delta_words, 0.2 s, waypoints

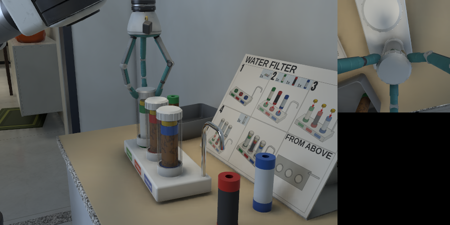R -61 221 919, 0 100 0, -93 0 36, 49, tips 0 -31 199, 27 15 199, -27 16 199. Base. Camera 409, 0 29 96, 100 1 0

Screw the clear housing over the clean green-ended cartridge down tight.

R left 1 up 1 cw 34 close 14t500518496i476487493m522487493 B500500500
